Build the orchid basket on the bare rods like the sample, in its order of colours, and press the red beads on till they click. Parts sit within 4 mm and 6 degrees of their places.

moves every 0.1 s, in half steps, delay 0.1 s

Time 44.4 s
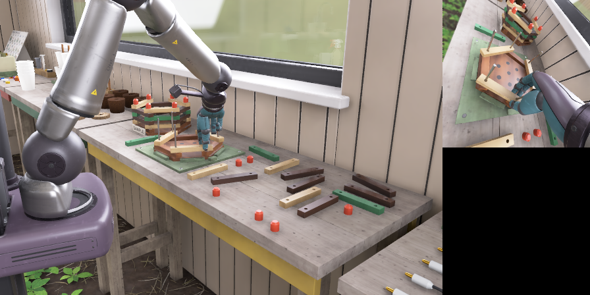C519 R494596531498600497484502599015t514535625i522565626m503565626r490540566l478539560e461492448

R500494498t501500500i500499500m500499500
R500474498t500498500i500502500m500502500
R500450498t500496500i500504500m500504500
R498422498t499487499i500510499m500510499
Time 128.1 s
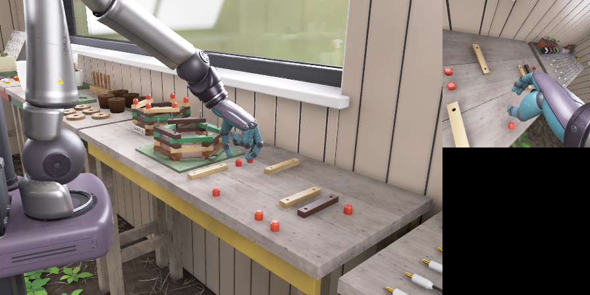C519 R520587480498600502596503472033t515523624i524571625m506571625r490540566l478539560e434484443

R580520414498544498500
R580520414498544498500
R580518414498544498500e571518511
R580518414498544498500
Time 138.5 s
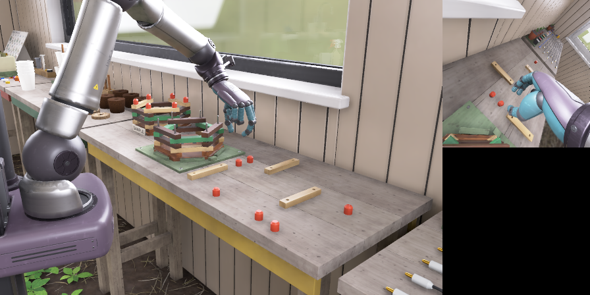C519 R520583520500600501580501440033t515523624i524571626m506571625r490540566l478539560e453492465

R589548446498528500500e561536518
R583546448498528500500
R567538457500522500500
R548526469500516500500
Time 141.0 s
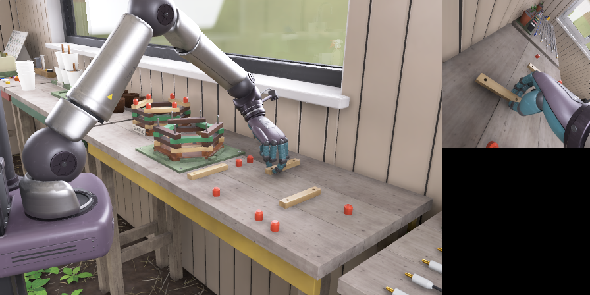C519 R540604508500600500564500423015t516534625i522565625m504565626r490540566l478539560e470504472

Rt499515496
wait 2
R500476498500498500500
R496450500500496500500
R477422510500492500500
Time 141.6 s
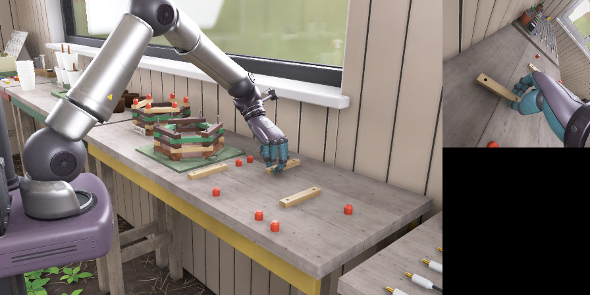C519 R540602508500600500564500423015t515534625i522565625m504565626r490540566l478539560e469503471

R453408519502486500500
R428406533502482500500e444456468
R412412540502480500500e442458468
R403420547502480500500
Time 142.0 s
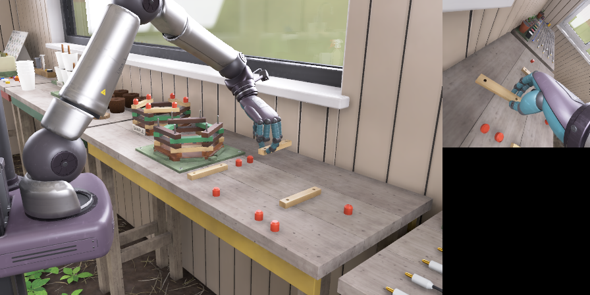C519 R534588511500600501569500428015t515534625i522565625m504565626r490540566l478539560e462497468

R397428547500480502500
R391438549500480502500
R387450552502480502500
R384462556502478500500
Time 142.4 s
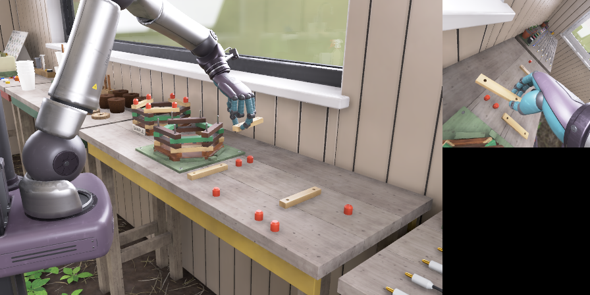C519 R516575520500600501578501437015t515534625i522565625m504565626r490540566l478539560e451491463

R382474556502478500500
R380486556502480500500
R380494556502480502500
R378498556502480502500
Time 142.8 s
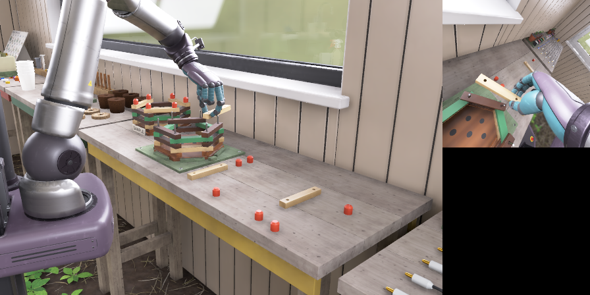C519 R495570531500600502585501448015t515534625i522565625m504565626r490540566l478539560e444489462

R378498558502480502500
R382498556502482502500
R387500554502482502500
R407500542500484502500
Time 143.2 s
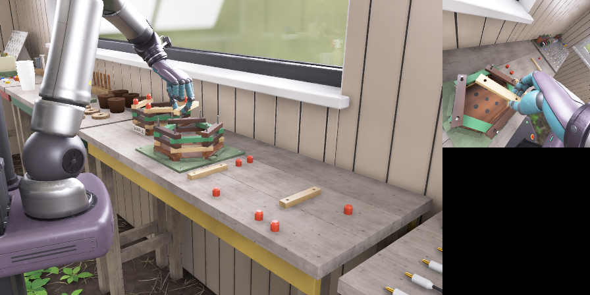C519 R473570541499600503591502459015t515534625i522565625m504565626r490540566l478539560e440489465

R430500531500488500500
R461498517
hold
hold
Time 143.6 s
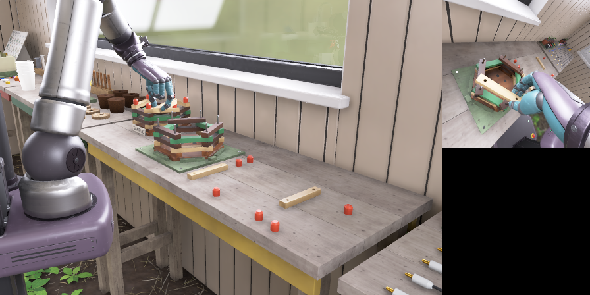C519 R460570548499600503594502466015t515534625i522565625m504565626r490540566l478539560e438490469

hold
R500510498500504500500
R500522498498506500500
R500528498498506500500e513510519
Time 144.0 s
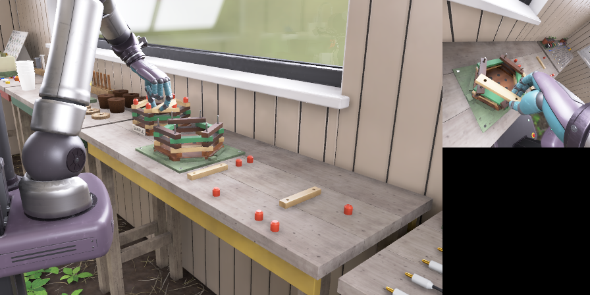C519 R459571548499600503594502465015t515534625i522565625m504565626r490540566l478539560e438490470

R500528496
R500526496
R500526496
R500530498
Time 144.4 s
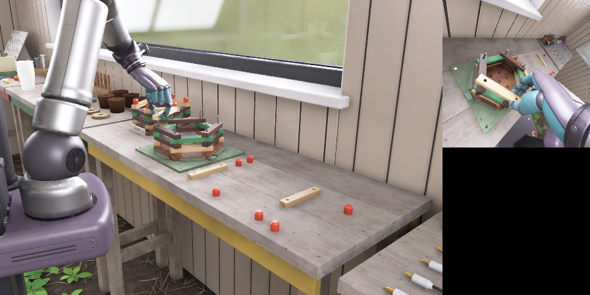C519 R459576548499600502593502463015t515534625i522565625m504565626r490540566l478539560e440491472

R500534498
R500526498
hold
hold
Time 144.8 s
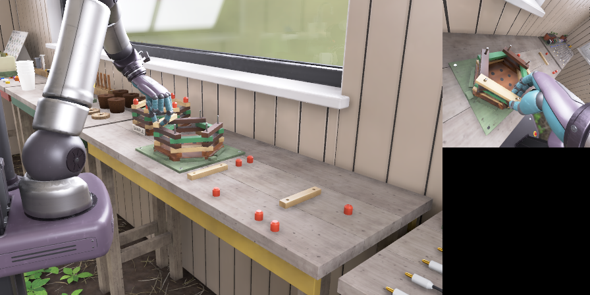C519 R459582548499600502593502463015t515534625i522565625m504565626r490540566l478539560e441493474

hold
R498498498t500507498i500496499m500497499
R498492498t499500500i500499500m500499500
R498474498500502500500t500498500i500502500m500502500
R502454494500504500500t500496500i500504500m500504500
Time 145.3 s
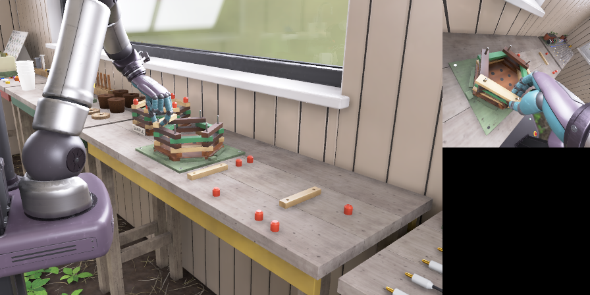C519 R459581548499600502593502463017t515533626i522565626m504566626r490540566l478539560e441493474

R512438477500510500500t500487499i500511500m500510500
R527438454500518500500t500489499i501508500m501508500
R543454429500524500500t500493499i501502500m502502500
R556478408498526500500t500499500i501497500m502497500
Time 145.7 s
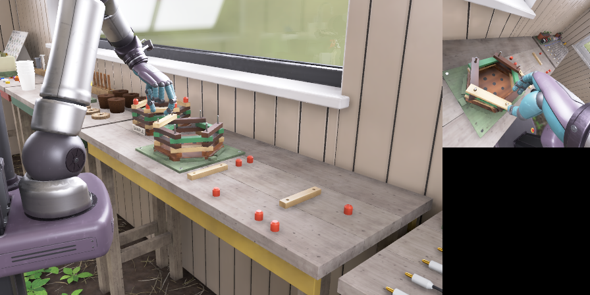C519 R462571543499600502590502456037t515522625i522574626m505574626r490540566l478539560e439490469

R563498396498526500500t500501500
R565510391498526498500
R563526394498526498500
R561540398498526498500
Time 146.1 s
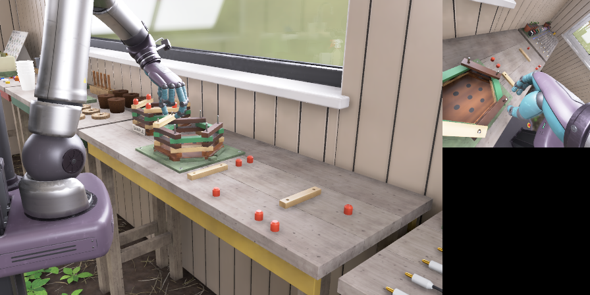C519 R473571525500600502582501442034t515522625i523571626m506571626r490540566l478539560e437486458

R558558406498526500500
R552572414498526500500
R545584425498526500500
R540584433498524500500
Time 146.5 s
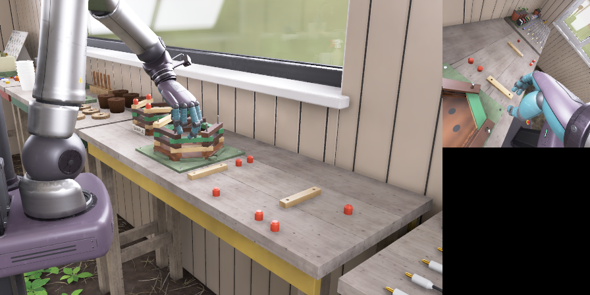C519 R484582509500600501571501430034t515522625i523571626m506571626r490540566l478539560e437485454

R531572448500520500500
R521552460500514498500
R510528477
R503512488
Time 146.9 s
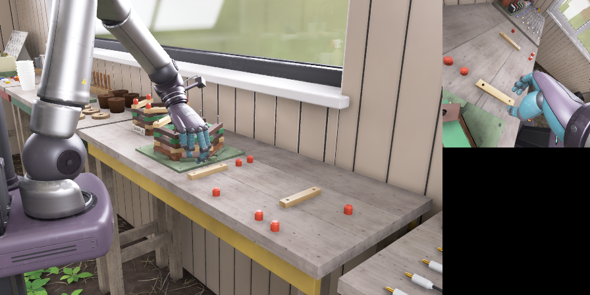C519 R489594501500600500563500422033t515522625i523571626m506571626r490540566l478539560e441487457

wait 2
R500498498
R500502498
R500516498
R500534498
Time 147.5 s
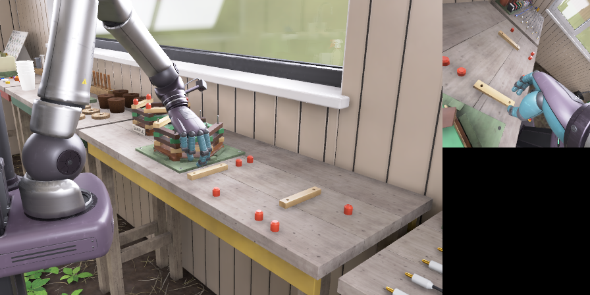C519 R489595500500600500562500422033t515522625i523571626m506571626r490540566l478539560e441487458

R498544498e528512522
R498544498
R500530498
R500514498
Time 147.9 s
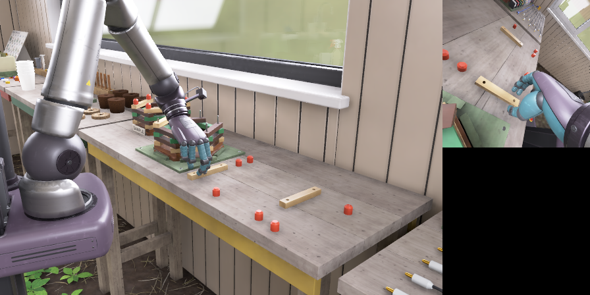C519 R489602500500600500562500422033t515522625i523571626m506571626r490540566l478539560e445489461

hold
hold
Rt501509500i498496500m498495500
Rt501511499i499494499m498494499
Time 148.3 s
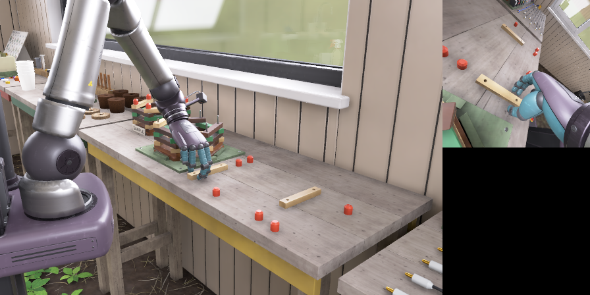C519 R489604500500600500562500422033t515523625i523571626m506571626r490540566l478539560e446489463

Rt501511499i499494499m498494499
Rt501512498i500494499m499494498
Rt501511498i500495499m500494498
Rt501513497i500494499m500493498
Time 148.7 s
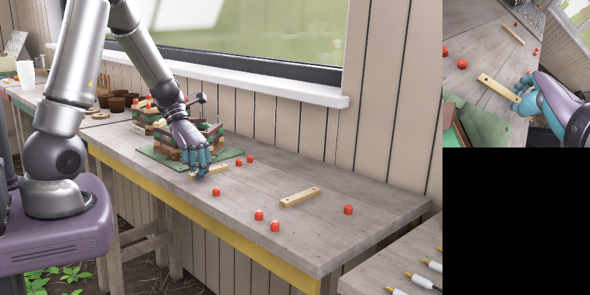C519 R489604500500600500562500422016t516534624i522565625m504565625r490540566l478539560e446489463

Rt500514496m500493497
Rt499514496
Rt498514496
hold
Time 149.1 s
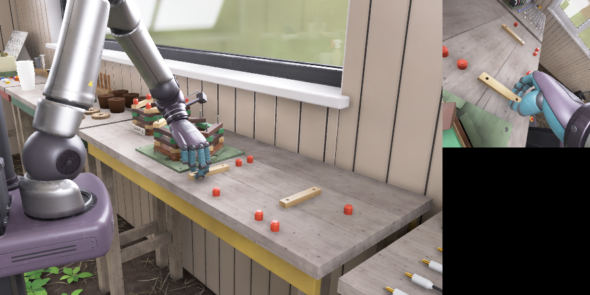C519 R489604500500600500562500422015t516535625i522565625m503564625r490540566l478539560e446489462

hold
R498478498500502502500
R498456500500506502500
R493428513502514500500
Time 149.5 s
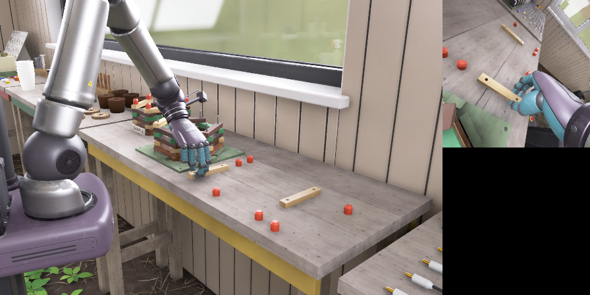C519 R489601500500600500561500421015t515535625i522565625m503565625r490540566l478539560e445489461

R486414525502524500500
R475408548502532500500
R466410564502534500500
R461414575502536500500
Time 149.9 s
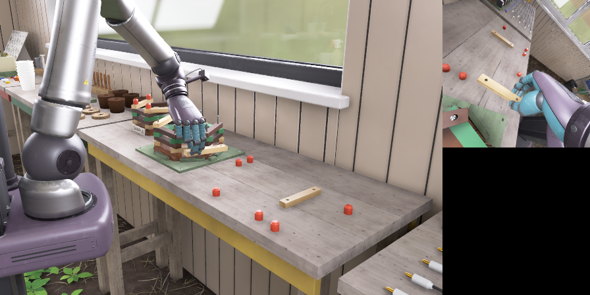C519 R486587506500600501549501413015t515535625i522565625m503565625r490540566l478539560e442487459

R459418577502536500500
R459430579504536498500
R459444579504532498500
R465464569502526498500
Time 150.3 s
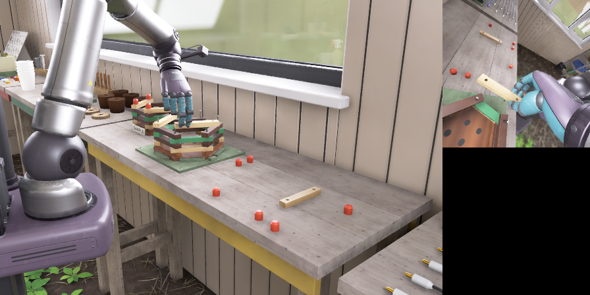C519 R478572522502600503527502404015t515535625i522565625m503565625r490540566l478539560e444490467

R474482554502520500500
R484494531
hold
hold
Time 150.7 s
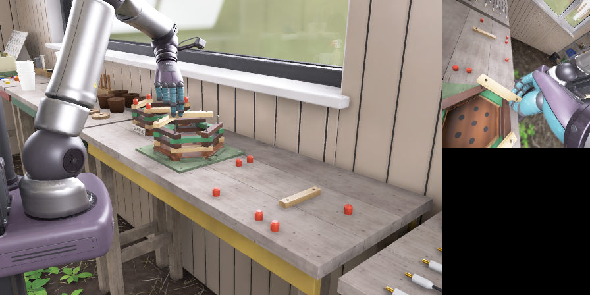C519 R475570530502600503518503402015t515535625i522565625m503565625r490540566l478539560e445493473

hold
R500510496500502498500
R500522496500502496500
R498528498
R498528498
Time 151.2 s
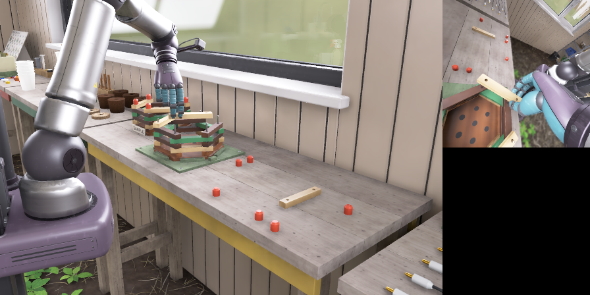C519 R475572529503600503518502402015t515535625i522565625m503565625r490540566l478539560e445493473

R498526496
R500528496
R500530498
R500532498
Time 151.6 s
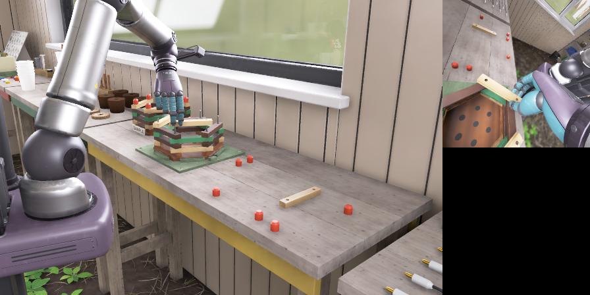C519 R475577529504600503518502402015t515535625i522565625m503565625r490540566l478539560e446494475

R500524498
hold
hold
hold
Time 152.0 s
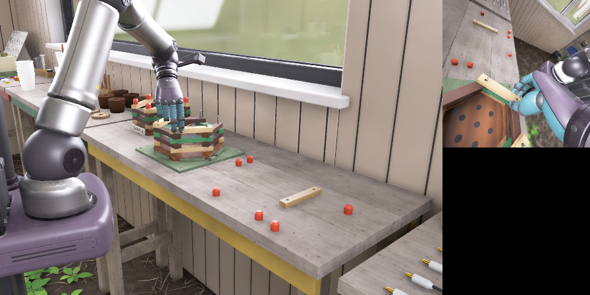C519 R475582530504600503518502402015t515535625i522565625m503565625r490540566l478539560e446495476

Rt499510497i500496499m500495498
R498492498t500504499i500498499m500498499
R500472496500498500500t500499500i500501500m500501500
R505456490500496500500t500497500i500503500m500503500e499492482
R532466464498490500500t500495500i500505500m500505500e502486466
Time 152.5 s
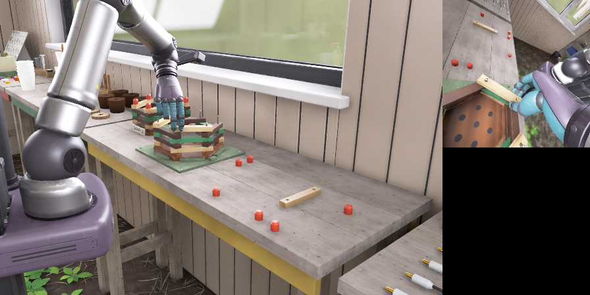C519 R475579529504600503518502402018t515533625i522566625m503566625r490540566l478539560e446495476

R560492434498486500500t500488499i500508500m501509500
R582514412498484500500t500489499i501503500m502504500
R588522406500482502500t500494499i501500500m503500500
R590524404500482502500t500499500
